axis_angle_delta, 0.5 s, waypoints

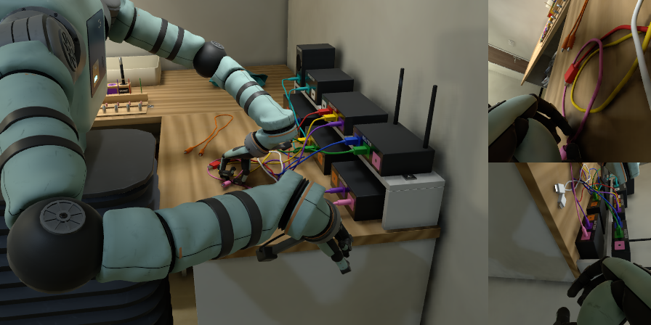R 491 -331 72, 50 -18 -85, 33 94 0, 8, tips 14 25 91, 15 54 92, 5 37 63. L 347 109 -1, -27 -16 -95, 76 -64 -10, 5, tips 13 -27 88, 16 -52 91, 5 -37 59. Base. Camera 252 -894 531, 12 90 -43, 99 -14 -2

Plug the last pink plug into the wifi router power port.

right position: 0.1 0.0 0.0; gripper: 0.8; thumb: 0.0 -0.1 0.0; index: 0.0 0.0 0.0; middle: 0.0 -0.1 0.0
left position: 0.0 0.0 1.2; rotation: 0.69 0.54 -0.48 0.1; gripper: 0.0; thumb: 0.3 -1.2 -0.4; index: 0.2 1.3 -0.6; middle: 0.0 0.0 -0.4
base: 0.0 0.0 0.0
